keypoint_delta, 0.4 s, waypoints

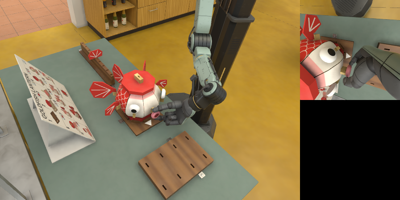R 74 706 575, -97 22 -6, 21 97 15, 32, tips 18 21 148, 20 90 150, 8 53 79, -13 50 70. Base. Camera 1584, 4 73 68, 100 -6 0

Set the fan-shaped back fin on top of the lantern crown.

R525476482504533523506507520t501510500i500492500m499500511r500498510 B500500500
